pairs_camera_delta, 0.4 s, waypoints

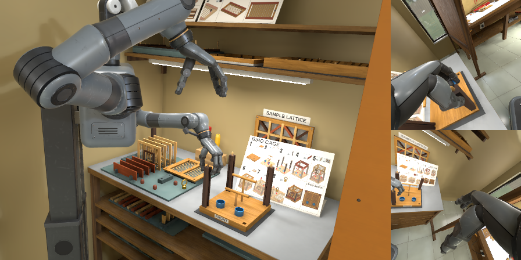R 12 -111 881, -6 96 29, 98 -1 22, 96, tips 17 -13 122, 29 106 123, 6 107 125, -18 107 121. L 56 172 1350, -16 98 14, -80 -22 56, 37, tips 17 -20 123, 26 -73 125, 6 -73 125, -13 -41 61. Camera 1588, 6 -96 -29

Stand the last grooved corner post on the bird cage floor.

R: position x=+0 y=+0 z=+1 thumb thumb_x=+0 thumb_y=+0 thumb_z=+0 index index_x=+0 index_y=+0 index_z=+0 middle middle_x=+0 middle_y=+0 middle_z=+0 ring ring_x=+0 ring_y=+0 ring_z=+0 | L: position x=+0 y=-4 z=-1 grip=+3 thumb thumb_x=+0 thumb_y=+0 thumb_z=+0 index index_x=+0 index_y=-1 index_z=+0 middle middle_x=+0 middle_y=-1 middle_z=+0 ring ring_x=+0 ring_y=+1 ring_z=+5
